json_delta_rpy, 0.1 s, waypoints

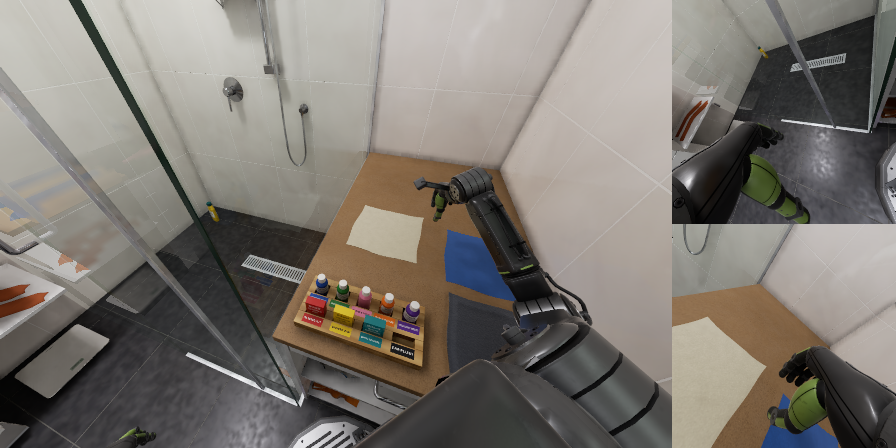R 449 -577 975, 11 -11 -99, 74 -65 15, 45, tips 15 17 124, 21 77 126, 4 77 126, -13 77 122, -28 79 110. L 281 320 724, -17 1 -99, -99 0 17, 96, tips 15 12 123, 21 -106 124, 4 -106 125, -13 -107 122, -28 -104 102. Base. Head -27 42. Camera 95 -39 1421, 66 -34 -67, -45 -89 0

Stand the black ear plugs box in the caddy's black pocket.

{"right": {"position": {"x": -7.3, "y": -65.6, "z": 8.3}, "rotation": {"roll": -0.8, "pitch": -0.3, "yaw": -6.5}, "thumb": {"thumb_x": -0.1, "thumb_y": 0.1, "thumb_z": 0.0}, "index": {"index_x": 0.0, "index_y": -0.5, "index_z": -0.5}, "middle": {"middle_x": 0.0, "middle_y": 0.5, "middle_z": 0.0}, "little": {"little_x": 0.0, "little_y": 0.2, "little_z": 0.0}}, "left": {"position": {"x": 0.1, "y": 0.7, "z": 0.5}, "rotation": {"roll": -0.1, "pitch": 0.0, "yaw": 0.0}}, "base": {"forward": 0.1, "left": -0.1, "turn_left": 0.0}, "head": {"pan": -0.2, "tilt": -0.1}}
